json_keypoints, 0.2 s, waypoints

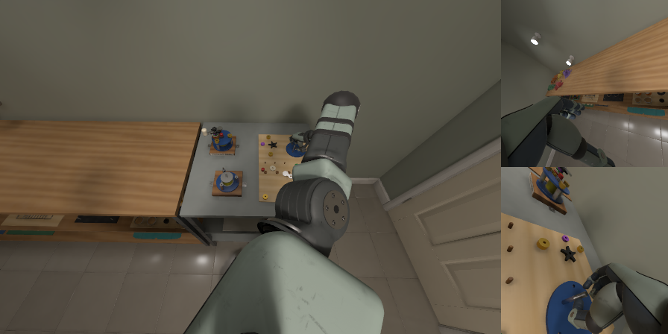R 258 -688 57, 6 -2 -100, 92 -38 6, 11, tips 14 23 90, 15 56 91, 5 37 63, -8 34 56. L 511 276 422, 0 0 -100, -100 0 0, 81, tips 13 10 103, 18 -89 104, 3 -89 105, -11 -90 102. Base. Head -54 55. Camera 95 -60 734, 33 -46 -82, -81 -59 0
{"right": {"points": [251.0, -685.6, 176.3, 243.6, -682.5, 55.6, 272.1, -694.1, 57.5], "thumb": [14.1, 22.7, 90.3], "index": [14.6, 55.7, 91.1], "middle": [5.2, 36.5, 62.7], "ring": [-8.2, 33.8, 56.0]}, "left": {"points": [511.3, 276.2, 542.2, 460.8, 276.3, 422.3, 561.4, 276.3, 422.1], "thumb": [12.6, 10.3, 103.3], "index": [17.7, -89.0, 104.3], "middle": [3.4, -89.5, 105.3], "ring": [-10.6, -90.1, 102.1]}, "base": [0.0, 0.0, 0.000], "head": [-0.945, 0.961]}

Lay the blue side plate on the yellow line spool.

{"right": {"points": [251.4, -685.1, 153.2, 243.9, -681.9, 32.5, 272.5, -693.6, 34.4], "thumb": [14.1, 22.6, 90.3], "middle": [5.1, 37.0, 62.6], "ring": [-8.5, 34.1, 55.8]}, "left": {"points": [511.3, 276.0, 542.2, 460.8, 276.1, 422.3, 561.4, 276.1, 422.1]}}
